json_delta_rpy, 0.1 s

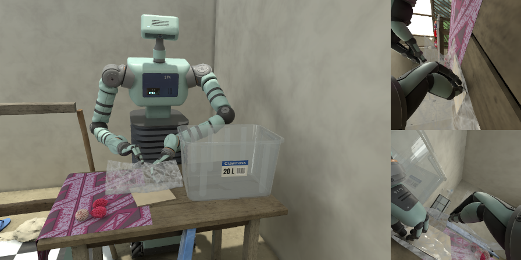R 478 -131 707, 67 43 -60, 63 8 77, 0, tips 12 36 105, 14 45 106, 5 38 53. L 489 -57 619, 64 7 -76, -30 94 -17, 2, tips 13 -34 102, 17 -49 104, 4 -49 104. Camera 1529 -192 1109, -93 26 -24, 26 97 2

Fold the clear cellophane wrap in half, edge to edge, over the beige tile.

{"right": {"position": {"x": 4.5, "y": 1.5, "z": -5.2}, "rotation": {"roll": 0.1, "pitch": -0.2, "yaw": -0.1}}, "left": {"grip": 0.15, "index": {"index_x": -0.1, "index_y": -1.0, "index_z": 0.6}}}
